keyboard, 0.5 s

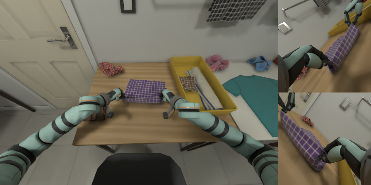R 126 484 318, -18 93 33, -24 -37 90, 0, tips 13 37 103, 17 43 105, 4 43 104. L -95 482 317, 28 92 26, -44 37 -82, 0, tips 12 -46 100, 19 -44 105, 3 -42 103. Base. Head 0 46. Camera 550, 0 81 59, 100 0 0

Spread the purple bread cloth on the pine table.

R> f34 s57 i1 q1 l1 L> f33 s57 i1 e4 j1
